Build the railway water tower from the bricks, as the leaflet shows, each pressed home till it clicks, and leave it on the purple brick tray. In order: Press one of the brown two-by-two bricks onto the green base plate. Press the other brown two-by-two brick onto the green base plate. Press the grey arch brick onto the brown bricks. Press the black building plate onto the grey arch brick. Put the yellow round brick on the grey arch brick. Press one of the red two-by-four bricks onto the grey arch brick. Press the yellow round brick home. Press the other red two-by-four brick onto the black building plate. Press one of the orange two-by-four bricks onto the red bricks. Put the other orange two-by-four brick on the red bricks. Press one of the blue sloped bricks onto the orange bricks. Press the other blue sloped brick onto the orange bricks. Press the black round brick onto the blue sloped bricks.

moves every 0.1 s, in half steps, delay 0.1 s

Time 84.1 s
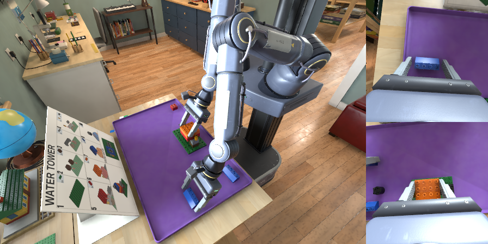C543 R492637381452584474452499587062e533519431 L494654315454585475453500588079e530541376

hold
hold
hold
hold
R499498502
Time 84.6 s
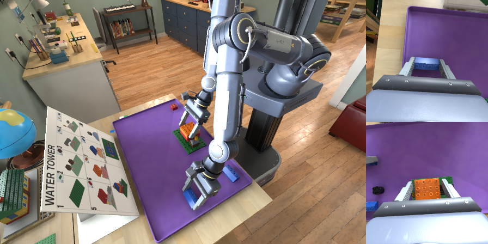C543 R492638381452584474451499587076e533519430 L494654315454585475453500588062e530542376

L501498502
hold
R501498502
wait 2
R501474504 L501478511500506500500
R497450512500500500503 L501456521500516500500
R481442540 L499448537498526499500e512460518
R463454569501500498500 L499456551500534500500e509466521
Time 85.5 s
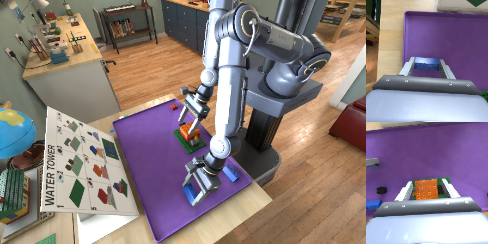C543 R491631383452584474451499587076e532515434 L494649318452585479459500591062e532537377

R449470590 L498462562500540500500
R447484598501500496500 L498466564500540500500
R446494602 L497468565500540500500
R449498600501500498500 L499470566500540500500
R448504604502500499500 L501470568500542500500
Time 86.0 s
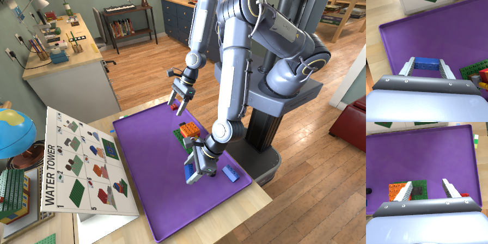C543 R478625406454585475451500587079e525506449 L493639334447585496494500600062e535528382

R446506602501500498500 L501472568501540498500
R448508596501500498500 L501474568502540499500e506482522
R450508594501500498500 L501474568502540501500e506484524
R461508577501500498500 L501476568500540500500
R473506555 L503478567500540500500
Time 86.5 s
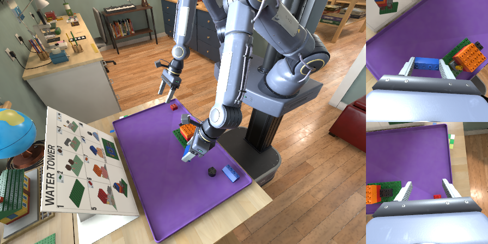C543 R463627432456586475451500587079e508505470 L493632351450585516530500595062e538521388

R486502531 L503480567500540500500
L503480567502540501500
L502480569502540501500
L502482569500540500500e501492527
R500500500 L504486571500540500500e498496531
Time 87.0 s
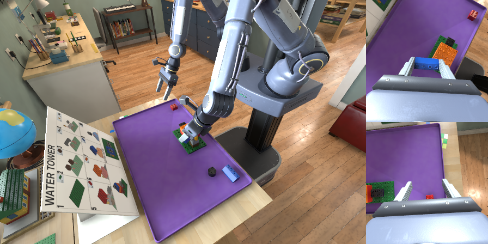C543 R461628437456586475451500587079e504505478 L493627369459585533562500578062e540517393

L504490569500540500500e499498529
L505496567500540500500
L504504563500538500500
L505520543500526500500
R502498501 L504530524502514501500
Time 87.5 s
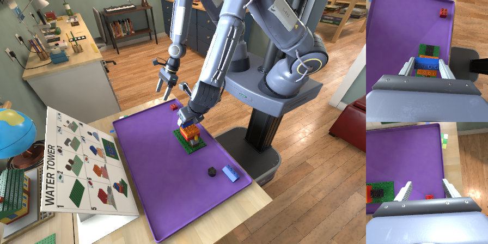C543 R461628437456586475451500587079e504506477 L493627387473585545586500551062e540516400

L502522507
hold
hold
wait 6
R502498499
hold
